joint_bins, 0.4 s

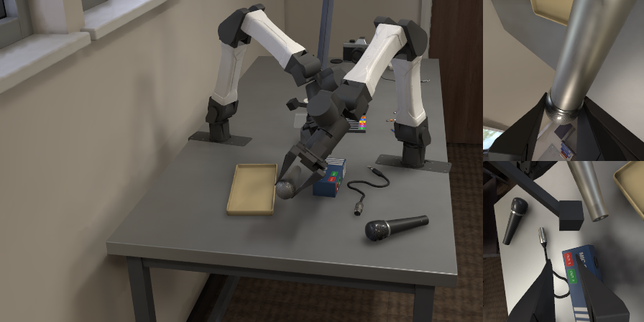R joints 72 18 103 26 113 -112, 307 118 964, 53 36 -77, 7 -92 -38, 34. L joints 18 13 110 6 79 40, 494 93 950, 66 -42 -63, -4 81 -58, 45. Camera 1715 580 1619, -82 -40 -41, -42 91 -5

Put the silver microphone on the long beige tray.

127 46 201 128 112 126 114 191 128 127 146 205 159 117
